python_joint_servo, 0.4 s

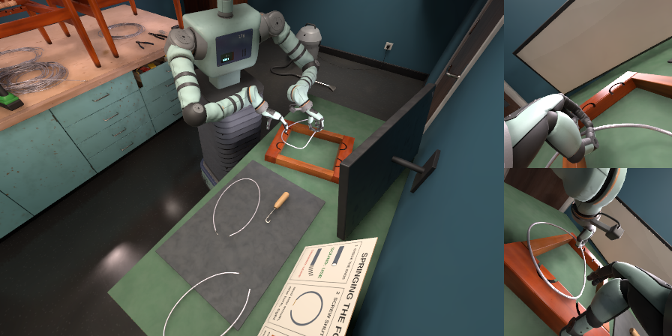R joints 64 31 -86 120 33 -87 107, 384 44 97, 19 12 -97, 83 51 22, 80, tips 13 -7 104, 18 85 105, 3 86 105. L joints 31 43 -48 115 26 -100 128, 498 196 84, 34 -10 -94, -83 -51 -24, 0, tips 14 -33 91, 16 -43 93, 5 -38 52. Torso joints 263. Base. Camera 1043 -569 834, -53 38 -76, 57 82 1
right.servo_j([1.113, 0.544, -1.494, 2.095, 0.570, -1.511, 1.866])
right.gripper.move(0.080)
right.move_thumb(0.013, -0.007, 0.104)
right.move_index(0.018, 0.085, 0.105)
right.move_middle(0.003, 0.086, 0.105)
left.servo_j([0.545, 0.754, -0.840, 2.010, 0.454, -1.741, 2.227])
left.gripper.move(0.000)
left.move_thumb(0.014, -0.033, 0.091)
left.move_index(0.016, -0.043, 0.093)
left.move_middle(0.005, -0.038, 0.052)
torso.move(0.263)
base.move(0.000, 0.000, 0.000)

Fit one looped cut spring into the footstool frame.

right.servo_j([1.080, 0.394, -1.511, 2.020, 0.561, -1.601, 1.914])
right.gripper.move(0.068)
right.move_thumb(0.013, 0.004, 0.106)
right.move_index(0.018, 0.078, 0.106)
right.move_middle(0.003, 0.082, 0.105)
left.servo_j([0.545, 0.755, -0.841, 2.009, 0.453, -1.739, 2.226])
left.move_thumb(0.019, -0.057, 0.072)
left.move_index(0.022, -0.021, 0.071)
left.move_middle(0.005, -0.037, 0.053)
